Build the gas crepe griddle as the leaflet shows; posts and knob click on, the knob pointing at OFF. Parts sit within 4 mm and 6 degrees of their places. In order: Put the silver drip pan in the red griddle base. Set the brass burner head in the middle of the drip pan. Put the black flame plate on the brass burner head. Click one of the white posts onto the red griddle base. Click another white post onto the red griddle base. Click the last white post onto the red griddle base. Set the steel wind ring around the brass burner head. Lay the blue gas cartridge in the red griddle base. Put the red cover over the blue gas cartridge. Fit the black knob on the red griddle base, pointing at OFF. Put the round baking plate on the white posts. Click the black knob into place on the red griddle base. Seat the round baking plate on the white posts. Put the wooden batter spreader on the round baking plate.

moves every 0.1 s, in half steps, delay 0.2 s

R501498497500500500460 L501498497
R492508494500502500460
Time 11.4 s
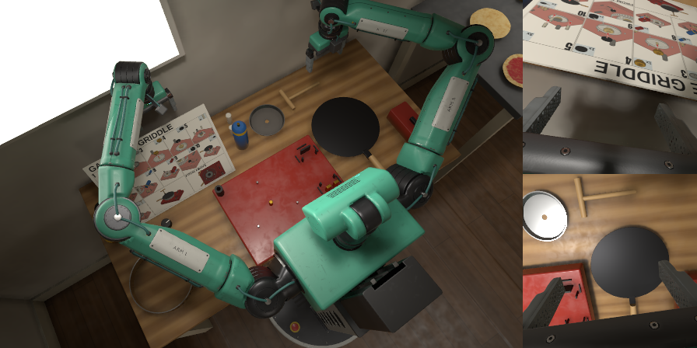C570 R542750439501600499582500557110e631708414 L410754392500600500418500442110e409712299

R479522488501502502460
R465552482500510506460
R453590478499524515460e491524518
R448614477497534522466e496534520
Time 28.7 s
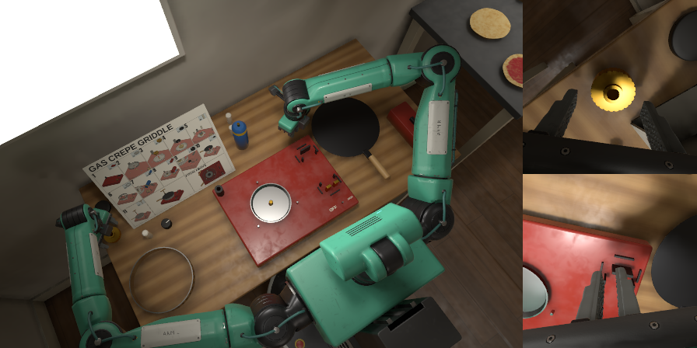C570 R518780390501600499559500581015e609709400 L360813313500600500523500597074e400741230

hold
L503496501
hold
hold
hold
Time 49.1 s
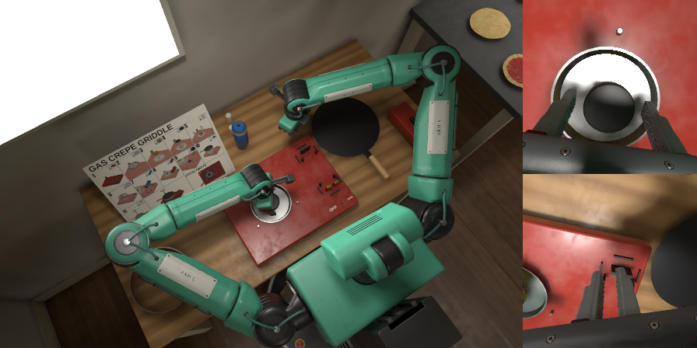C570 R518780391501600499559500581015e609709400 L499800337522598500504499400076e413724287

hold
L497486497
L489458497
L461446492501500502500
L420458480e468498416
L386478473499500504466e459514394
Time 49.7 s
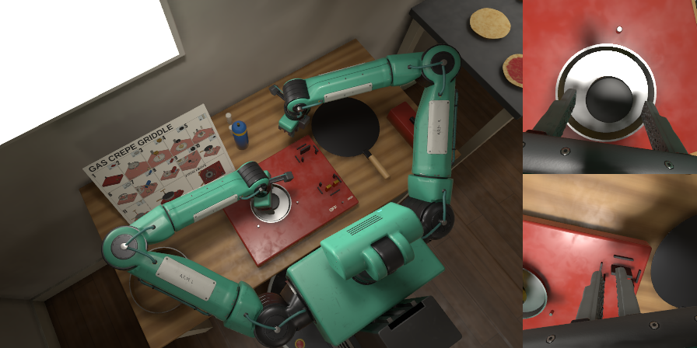C570 R518780391500600499559500581015e609709400 L495793337521598500504499400076e411722281

L370496469500500506500e464528392
L366508471499502509500e470534396
L366512471499502511500e479534404
L366512471500500513500e484534408
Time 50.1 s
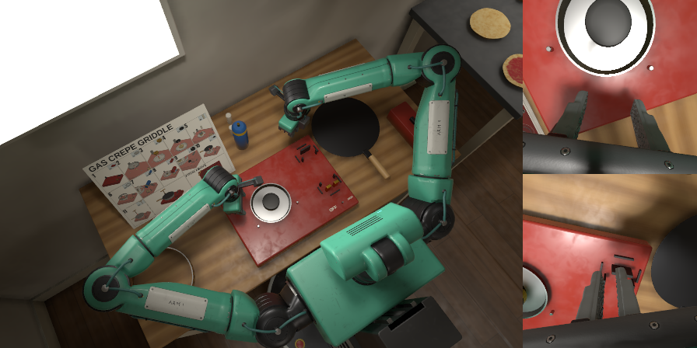C570 R518780390501600499559500581015e609709400 L467791331518598500504500400042e403727256

L363512469498500513500e491530416
L363512469497500511500e496528425
L364510471499500511500
L366512471500500513500
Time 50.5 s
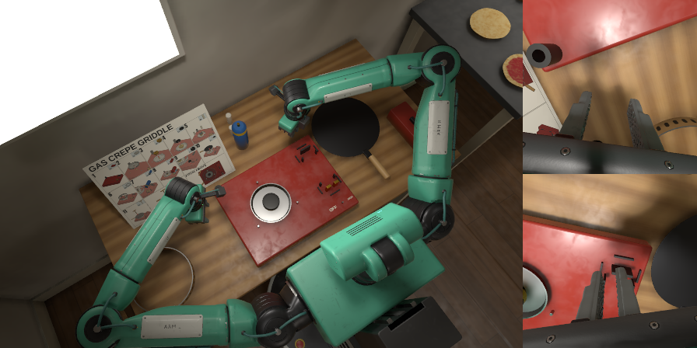C570 R518780390501600499559500581015e609709400 L437794324511599500504499400042e401734236

L363512469500500513500
L368514470499500511500e504516467
L373522473499500509500
L394532478499500509500
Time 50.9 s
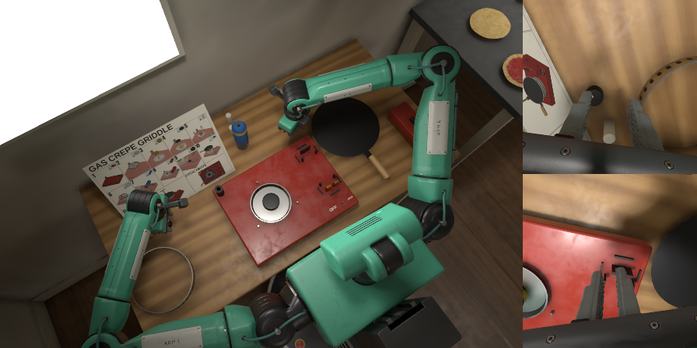C570 R518780390501600499559500581015e609709400 L407797317504600500504500400042e401740224

L430542485
L463538491
L486518496
hold
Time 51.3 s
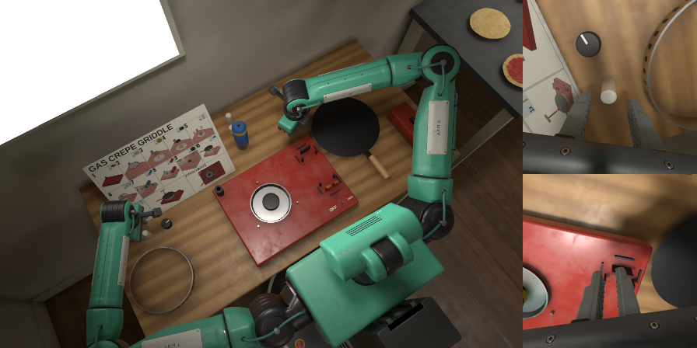C570 R517780391501600499559500581015e609709400 L390806313501600499504499400042e402743222

hold
hold
hold
hold
L504498501
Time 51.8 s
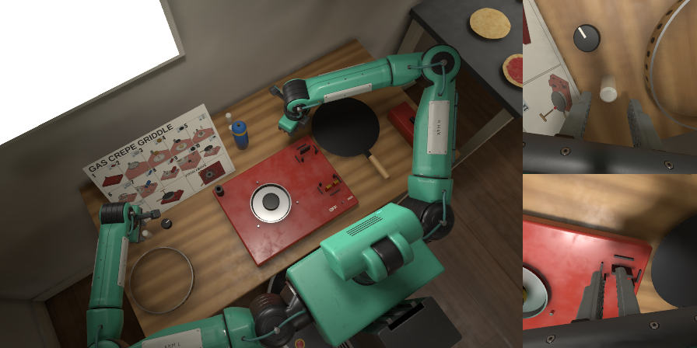C570 R518780390501600499559500581015e609709400 L390806313500600499504499400042e402744222

hold
hold
hold
L503508501
L503520501502500499500
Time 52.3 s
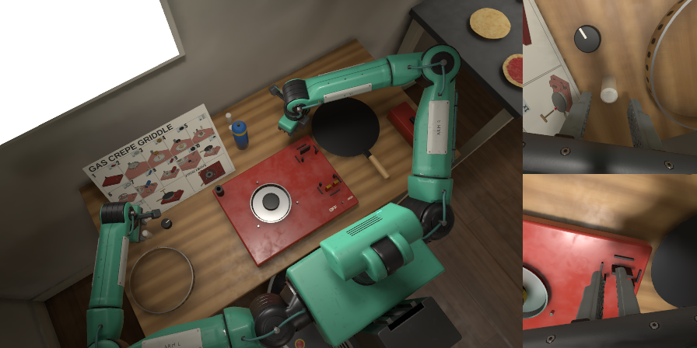C570 R518780390501600499559500581015e609709400 L390806313500600499504499400042e402743222

L502530499
L501534497
L502534499500500500500
L504532499
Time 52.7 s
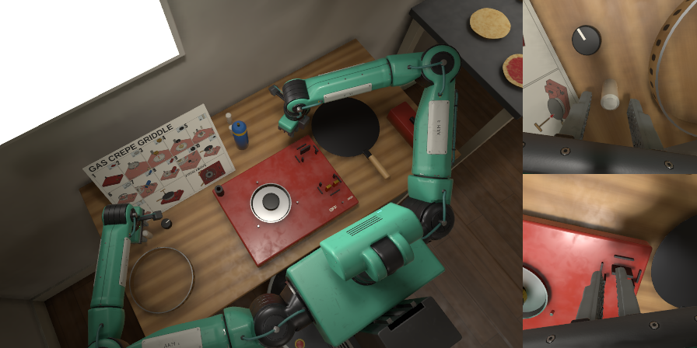C570 R518780390501600499559500581015e609709400 L390813314501600500504500400042e401745222

L503522501
L502510499e499494509
L502502499
L504498499
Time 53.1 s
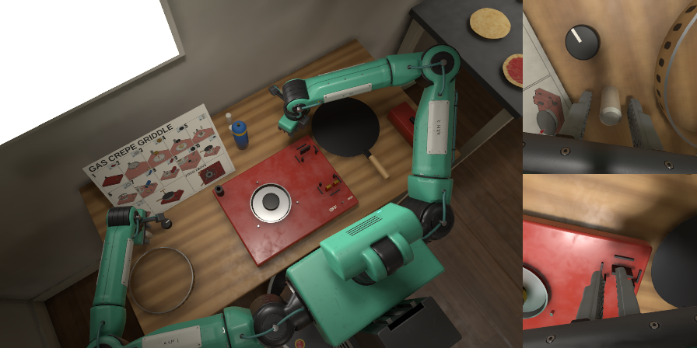C570 R518780391501600499559500581015e609709400 L390818314501600500504500400042e401746223

hold
L502498499500500500460
L502498499500500500460
L504496499500500500464
hold
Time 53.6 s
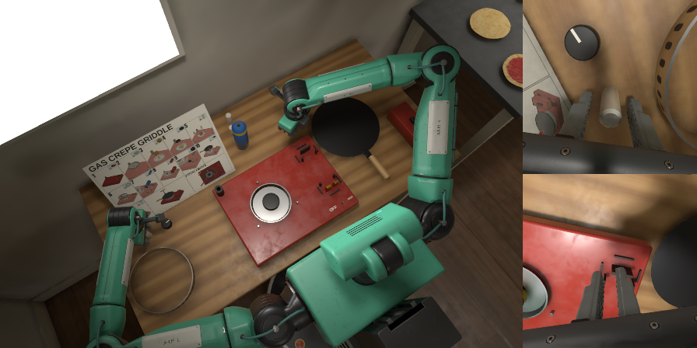C570 R518780390501600499559500581015e609709400 L390819314501600500504500400025e401745223

hold
hold
L513472502
L529446505500502500500
L563438513500510500500
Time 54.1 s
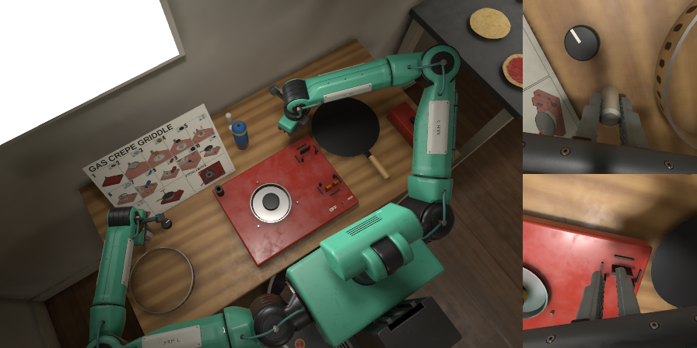C570 R518780390501600499559500581015e609709400 L390818314501600500504500400021e401745223

L597440520500518500500
L614446526500530500500e497474535
L621454527500540500500e496468546
L624458531499544498500e496466558
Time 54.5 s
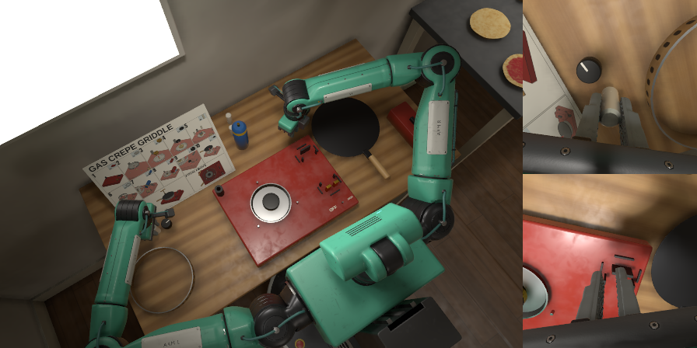C570 R518780390501600499559500581015e609709400 L406805317500600500493500400021e401741226

L625460534499546498500e498462570
L627466540500546500500e501460586
L626470545502546499500e505462597
L624476550501544497500e513462609
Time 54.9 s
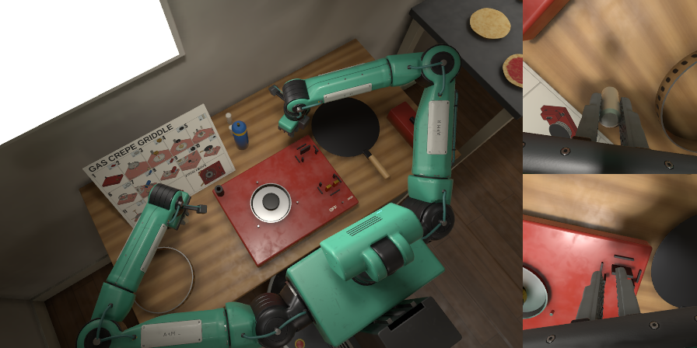C570 R518780390501600499559500581015e609709400 L433796325500600499461500408021e401733241

L623484554499544498500e521464621
L619492562499546498500e530472629
L615500567501544497500e540480632
L606510572502536499500e545492628
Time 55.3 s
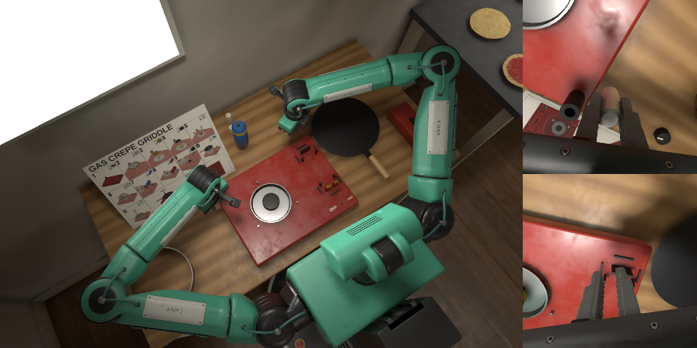C570 R518780391501600499559500581015e609709400 L459792336500600499432500427021e405725267

L596518574502526499500e551500622
L573522562501514497500e543508593
L551518546501506497500
L525510525502502499500
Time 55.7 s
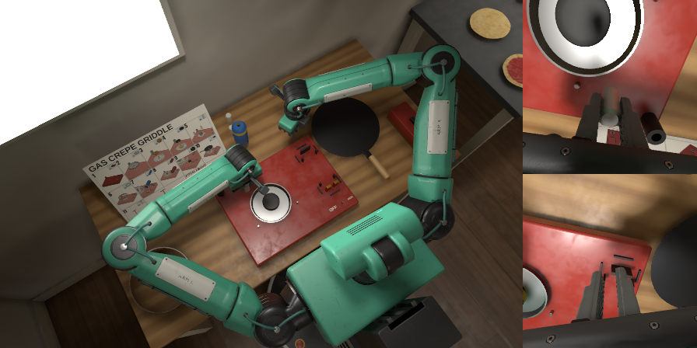C570 R518780391501600499559500581015e609709400 L481795352500600499416500445021e415723292

hold
hold
hold
hold
